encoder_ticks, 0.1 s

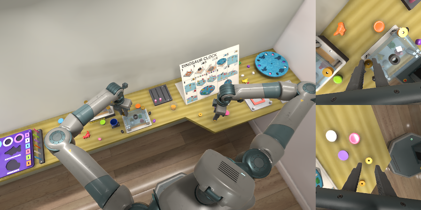R joints 97 72 -104 137 -94 83 10, 409 -351 929, -1 0 -100, -81 58 0, 38. L joints 96 31 -103 94 -86 80 -157, 641 152 934, 0 0 -100, -63 -77 0, 23. Torso joints 705. Base. Camera 61 143 2041, 44 -16 -88, -40 -92 -3
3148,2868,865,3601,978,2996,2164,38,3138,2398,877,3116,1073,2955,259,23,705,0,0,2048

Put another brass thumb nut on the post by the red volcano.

3148,2868,865,3602,977,2996,2164,38,3135,2399,883,3117,1070,2960,131,0,705,0,0,2048
